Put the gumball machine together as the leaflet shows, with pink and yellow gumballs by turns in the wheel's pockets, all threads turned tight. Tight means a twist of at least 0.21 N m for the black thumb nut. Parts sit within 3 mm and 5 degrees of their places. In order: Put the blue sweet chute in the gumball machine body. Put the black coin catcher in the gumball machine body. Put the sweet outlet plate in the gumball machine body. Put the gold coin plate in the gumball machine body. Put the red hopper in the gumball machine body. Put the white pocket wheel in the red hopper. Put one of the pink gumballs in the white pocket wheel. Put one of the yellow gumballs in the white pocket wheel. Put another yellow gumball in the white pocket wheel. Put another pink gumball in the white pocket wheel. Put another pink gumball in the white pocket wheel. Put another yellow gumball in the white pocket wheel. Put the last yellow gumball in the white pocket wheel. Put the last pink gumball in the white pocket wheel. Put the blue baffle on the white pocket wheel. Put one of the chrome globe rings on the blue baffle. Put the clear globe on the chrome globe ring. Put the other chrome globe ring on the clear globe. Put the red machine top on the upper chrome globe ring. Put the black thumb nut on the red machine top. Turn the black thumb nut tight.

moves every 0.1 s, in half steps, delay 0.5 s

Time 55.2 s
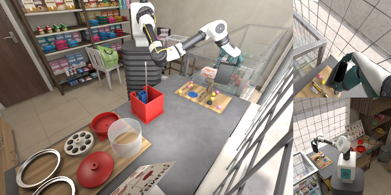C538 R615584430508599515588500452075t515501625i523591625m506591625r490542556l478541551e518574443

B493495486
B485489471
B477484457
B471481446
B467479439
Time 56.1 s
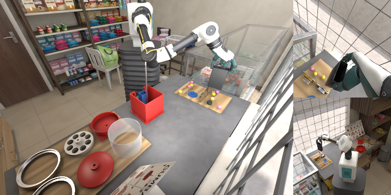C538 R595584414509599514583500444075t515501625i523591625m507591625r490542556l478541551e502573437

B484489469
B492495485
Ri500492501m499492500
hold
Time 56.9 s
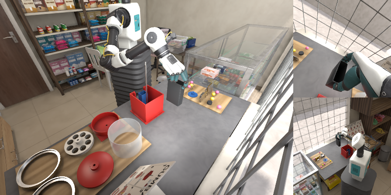C538 R533583384513599511566499425075t515501625i523591625m506591625r490542556l478541551e449574430

hold
hold
hold
hold
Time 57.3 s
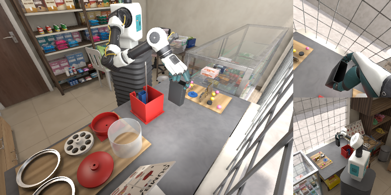C538 R535584384512599511566500425075t515501625i524592626m506592625r490542556l478541551e449574430

R498492502500488500500
R496490502500476498500
R492486501500468498500
R490486503500462498500
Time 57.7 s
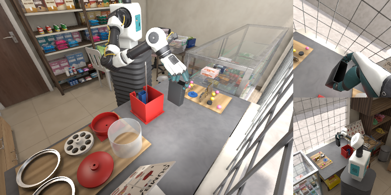C538 R535584384513599511566500425075t515501625i524592626m506592625r490542556l478541551e449574430

R490484503500460498500
R488484505500460500500
R485484507500460500500
R481486507500458500500
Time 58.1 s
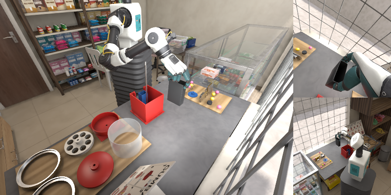C538 R534583384512599512573500432075t515501625i524592626m506592625r490542556l478541551e447572429

R479486506502460500500
R477486508502460500500
R475488510500460498500
R471488512500458500500
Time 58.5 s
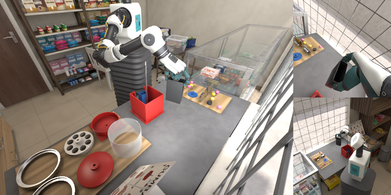C538 R532581385508598515589500454075t515501625i524592626m506592625r490542556l478541551e442564426

R469490512500460500500
R469490514500460500500
R467492515500460500500
R465492515500458500500
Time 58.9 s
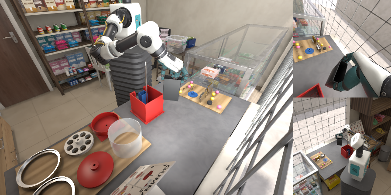C538 R528579386504598518598500481075t515501625i524592626m506592625r490542556l478541551e440559424

R465492515500458500500
R463494515500460500500
R463496517500460500500
R461496517500460500500
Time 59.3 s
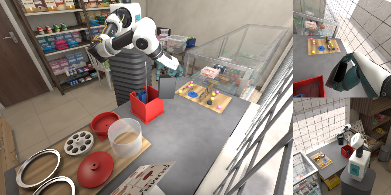C538 R521578387499598518600499508075t515501625i524592626m506592625r490542556l478541551e439555423

R461498517502460500500
R461500517502460502500
R465504515500464502500
R473506512500472502500
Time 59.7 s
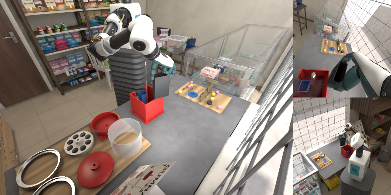C538 R514577390495598517593499536075t515501625i524592626m506592625r490542556l478541551e439553422

R483504509500484500500
hold
R498496504
hold
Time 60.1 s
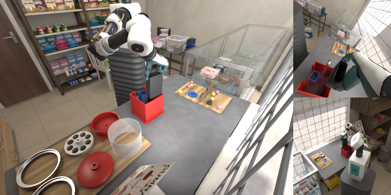C538 R507578392490598515580499560075t515501625i524592626m506592625r490542556l478541551e439553422

Rt499517500m501491499
hold
R500500502
R500522504500500502500
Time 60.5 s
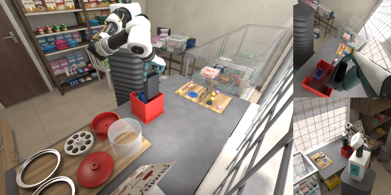C538 R504579393489598514574499568075t515501625i524592626m506592625r490542556l478541551e439553422

R498548504
R498570506t502517500m499491499
R498578504498502500500
R496582506
R495580508
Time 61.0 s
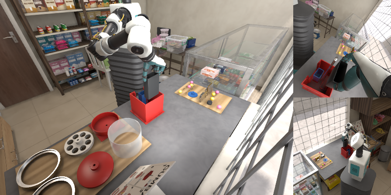C538 R504581393489598514574499567075t513501625i524591626m507592625r490542556l478541551e439553422

R495568510
R498550506
R498528504
hold
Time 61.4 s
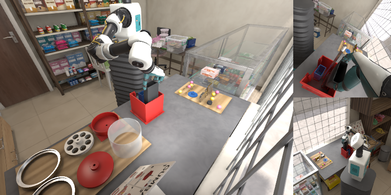C538 R503594393488598514574500567075t514501625i524591626m506591625r490542556l478541551e438556423

hold
hold
hold
hold
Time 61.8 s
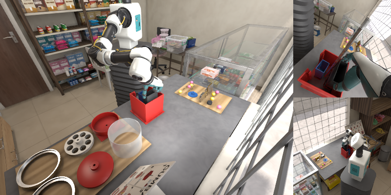C538 R503607394488598514574500567075t514501625i524591626m506591625r490542556l478541551e436561425

R504496502502500504500
R508496501503500510500
R514496501505500514500
R514498501505500514500
R512500501505500512500
R506502500t502517501i499492500
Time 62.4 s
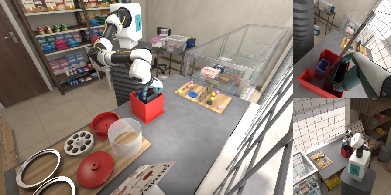C538 R502608394488598513574500567075t514501625i524591626m506591625r490542556l478541551e436562425

R502504502
R500502502
R500500502
R502496500498500500500
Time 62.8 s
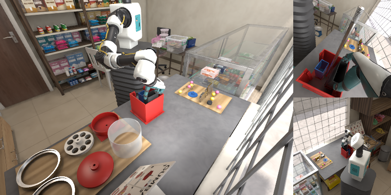C538 R504608394481597516574504567075t514501625i524591626m506591625r490542556l478541551e445567427

R504496500496500500500
R504496502496500498500
R503496508496500496500
R501496510
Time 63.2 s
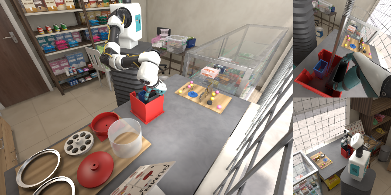C538 R505609394478596518574505567075t515501625i523591626m506591625r490542556l478541551e450569427

R499496512498500498500
R497498508498500496500
R494500506498500494500t499518500
R492502505499500492500
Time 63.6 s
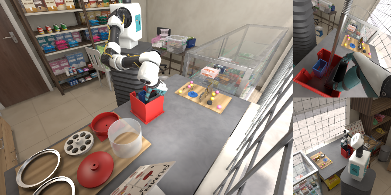C538 R506609393478596516574506567075t515501625i523591626m506591625r490542556l478541551e450569427

R492504505501500492500
R490504503501500492500
R492506503500500494500
R492504503500500494500
